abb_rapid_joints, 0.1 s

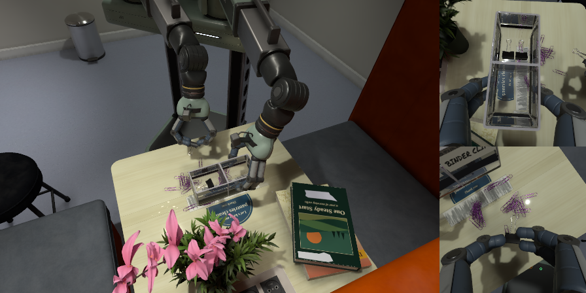R joints -47 81 152 -12 -62 125, 521 269 831, 35 11 -93, 28 -96 -1, 17, tips 0 -19 130, 12 13 130, -12 16 131. L joints 35 83 157 25 -80 4, 588 428 857, 29 -30 -91, -72 -69 0, 63, tips 0 41 146, 12 -39 147, -12 -39 146. Torso joints 642. Camera 1005 543 1428, -63 -25 -74, -38 92 1
T_ROB_R: MoveAbsJ [-46.9,80.7,152.1,-11.8,-62.3,124.7], vmax, fine, tool0;
T_ROB_R: g_MoveTo 16.9;
T_ROB_R: Set_thumb [0.0,-19.3,129.8];
T_ROB_R: Set_index [11.5,13.1,130.0];
T_ROB_R: Set_middle [-11.5,16.5,130.6];
T_ROB_L: MoveAbsJ [35.4,82.8,157.2,25.1,-79.9,4.3], vmax, fine, tool0;
T_ROB_L: g_MoveTo 63.2;
T_ROB_L: Set_thumb [0.0,41.3,145.5];
T_ROB_L: Set_index [11.5,-38.9,146.6];
T_ROB_L: Set_middle [-11.5,-39.1,146.4];
Set_torso [641.7];

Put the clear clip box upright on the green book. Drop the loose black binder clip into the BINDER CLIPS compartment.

T_ROB_R: MoveAbsJ [-44.6,86.2,160.5,-6.2,-64.2,107.8], vmax, fine, tool0;
T_ROB_R: g_MoveTo 15.2;
T_ROB_R: Set_thumb [0.0,-18.2,128.8];
T_ROB_R: Set_index [11.5,14.1,130.0];
T_ROB_R: Set_middle [-11.5,13.9,129.9];
T_ROB_L: MoveAbsJ [36.5,82.6,144.5,25.2,-80.3,3.2], vmax, fine, tool0;
T_ROB_L: g_MoveTo 48.4;
T_ROB_L: Set_thumb [0.0,20.0,141.7];
T_ROB_L: Set_index [11.5,-22.4,143.5];
T_ROB_L: Set_middle [-11.5,-22.3,144.1];
